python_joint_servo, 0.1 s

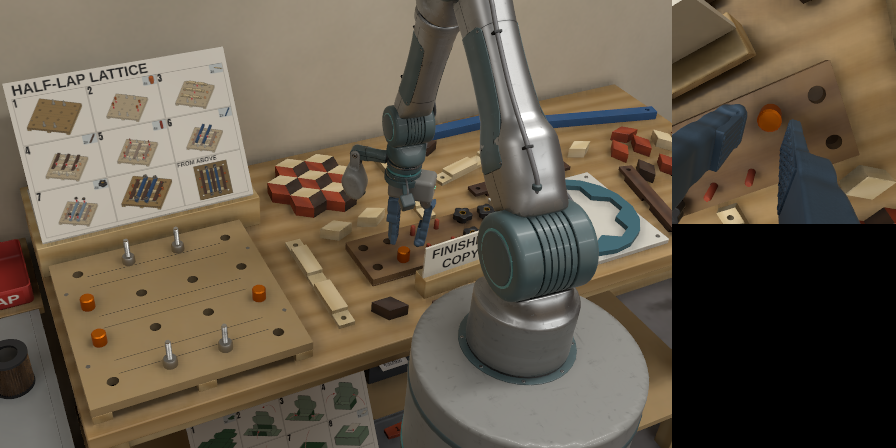R joints 5 36 126 1 17 33, 454 -33 75, 0 1 -100, 63 78 1, 34. Torso joints 298. Base. Camera -657 631 1077, 72 -34 -60, -41 -91 2
arm.servo_j([0.081, 0.626, 2.208, 0.026, 0.301, 0.578])
arm.gripper.move(0.034)
torso.move(0.298)
base.move(0.000, 0.000, 0.000)

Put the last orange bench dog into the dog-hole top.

arm.servo_j([0.078, 0.634, 2.208, 0.002, 0.291, 0.603])
